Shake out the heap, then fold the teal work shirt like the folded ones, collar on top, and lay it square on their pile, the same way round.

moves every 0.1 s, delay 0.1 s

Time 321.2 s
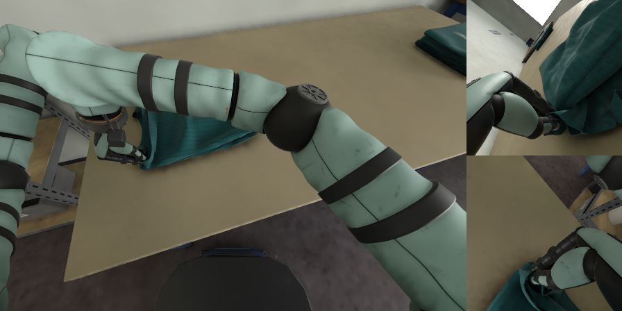C561 R449581289534594510410535474000t512533605i518541605m504543606e525543285 L431579349534593517410537475000t513470605i518458605m505457606e394567269 E500540

R499499498t504527486i497485492m500493495 L500498499t503472486i498516492m499507495
R499499498t502506496i499503499m500505498 L499499498t500491496i499499498m499496498
R499500498t501491499i500510499m500512499 L498500498t500506499i500487500m499488500
R498500498t501487500i499515500m501514500 L498499498t500509500i500485500m501488500
R499500498t502485501i499515500m500512501 L499499498t500511500i500486500m501489500
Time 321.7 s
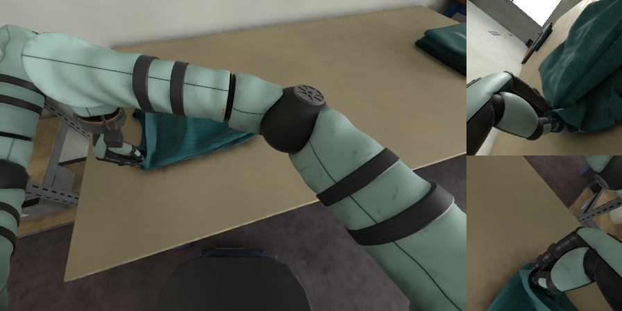C561 R448581289535593510411536473000t511533604i518545605m503547604e524542284 L431580349534593517410537476004t513469604i517454605m503451605e394567269 E500540

Rt501491500i499509500m500505500 L499499498t500506501i500494500m500495500
Rt500498500i500502500 L499499498501501500500t500502500i500499500m500499500
R501498499m500499500 L499499498i500502500
Rt500502500
Ri500499500 L500498499m500501500
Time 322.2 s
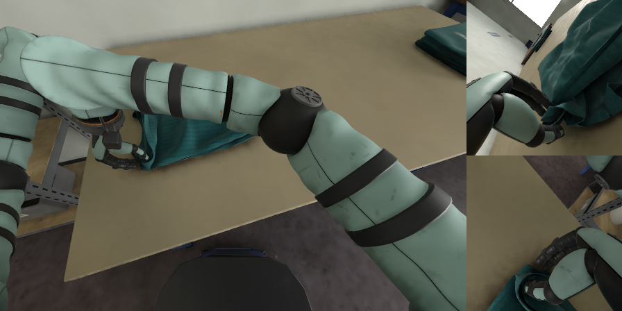C561 R447581289535593510411536474024t513521604i518558605m503558605e524543284 L430580349534592517410537477023t513478605i518442605m504442605e394567268 E500540

hold
hold
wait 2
R501496499500500502500 L501495498499500502500
R500493500499500505500 L501492498498499504500
R500489500498500507500 L501489497498499507500
